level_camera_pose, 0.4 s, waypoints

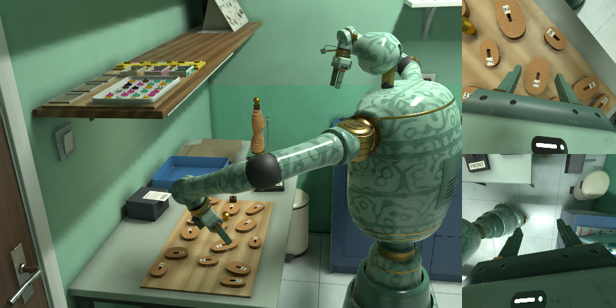R 434 521 2021, -23 97 -10, -8 9 99, 70. L -65 786 1257, 46 87 18, 38 -1 -93, 68. Base. Camera 843, -2 38 93, 100 5 0
R609630755477597490492509599070 L484697564546587518538499407068 B500500500

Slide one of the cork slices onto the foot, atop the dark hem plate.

L484704564546587518539499408068
